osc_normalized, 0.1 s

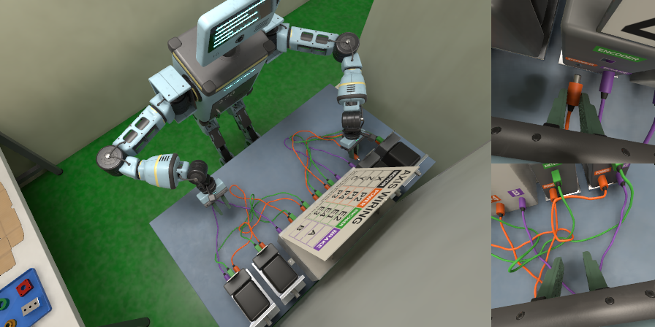R 469 -371 134, 57 0 -82, 0 -100 0, 31. L 639 257 49, 39 0 -92, 1 -100 0, 19. Base. Camera 808 -450 1198, -37 23 -90, 65 76 -7

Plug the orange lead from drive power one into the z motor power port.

[0.000, 0.000, 0.000, 0.000, 0.000, 0.000, 0.44, 0.015, 0.003, -0.001, 0.000, 0.000, -0.007, 1.00, 0.000, 0.000, 0.000]
